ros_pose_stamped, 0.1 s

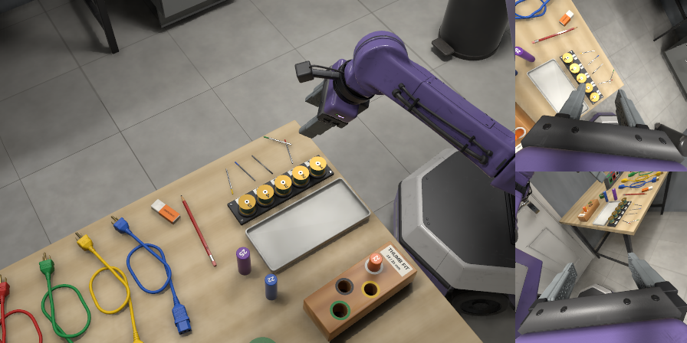R 415 -82 209, 7 87 -50, 95 -20 -23, 94. L 542 311 215, 46 -18 -87, -9 -98 16, 55. Camera 533 997 1061, 9 -55 -83, -99 -12 -3
right_pose: {position: {x: 0.4153, y: -0.0816, z: 0.2089}, orientation: {x: -0.706, y: -0.500, z: -0.320, w: 0.387}}
right_gripper: {position: 0.0940}
left_pose: {position: {x: 0.5420, y: 0.3107, z: 0.2152}, orientation: {x: 0.966, y: -0.027, z: 0.241, w: 0.088}}
left_gripper: {position: 0.0548}

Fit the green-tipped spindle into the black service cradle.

right_pose: {position: {x: 0.4153, y: -0.0816, z: 0.2088}, orientation: {x: -0.706, y: -0.500, z: -0.320, w: 0.387}}
left_pose: {position: {x: 0.5684, y: 0.2797, z: 0.1780}, orientation: {x: 0.985, y: -0.057, z: 0.148, w: 0.063}}
left_gripper: {position: 0.0503}
